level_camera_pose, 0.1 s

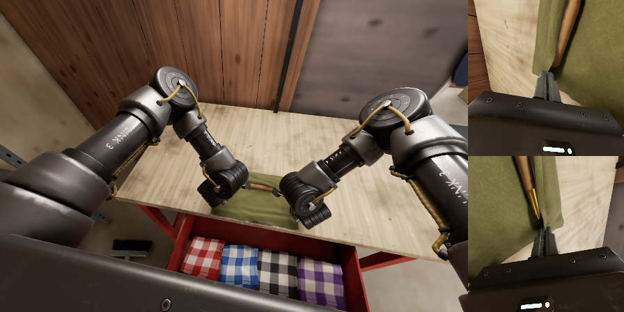R 226 603 321, 12 75 65, 14 -67 73, 2. L -30 600 378, 12 75 65, -16 67 -73, 2. Base. Camera 1457, 0 77 64, 100 0 0
R557651330512575565514433573002 L492650344512575565484567427002 B500500500

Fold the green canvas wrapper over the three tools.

R557650330512575565514433573005 L492650345512575566484567427000
